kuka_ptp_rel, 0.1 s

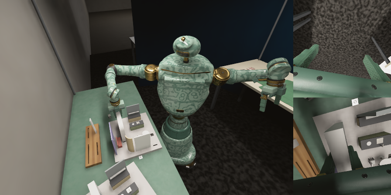R joints 87 95 -84 123 -124 104 146, 332 -444 159, -1 0 -100, -50 87 1, 30. L joints 68 96 -23 126 163 -150 130, 313 453 367, 20 16 -97, -60 80 0, 110. Torso joints 328. Base. Camera 1015 -50 908, -76 -19 -62, -21 98 -5

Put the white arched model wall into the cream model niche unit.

R: PTP_REL {A1 -0.26, A2 -0.09, A3 -0.25, A4 -0.03, A5 0.00, A6 -0.60, A7 0.35}
R: GRIP(19.5)
